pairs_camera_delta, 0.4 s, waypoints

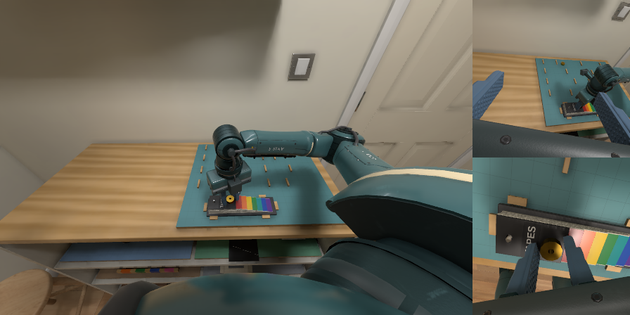R -18 125 481, 0 76 65, 90 -28 33, 31. L -276 -41 118, 25 -25 94, 97 14 -22, 110. Base. Head -31 40. Camera 466, 0 -77 -64

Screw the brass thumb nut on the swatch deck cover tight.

R: position x=+0 y=-1 z=-1 rotation rx=+0.1 ry=-43.3 rz=-36.6 | base forward=+0 left=+0 turn_left=+0.0 | head pan=+0.2 tilt=+0.0
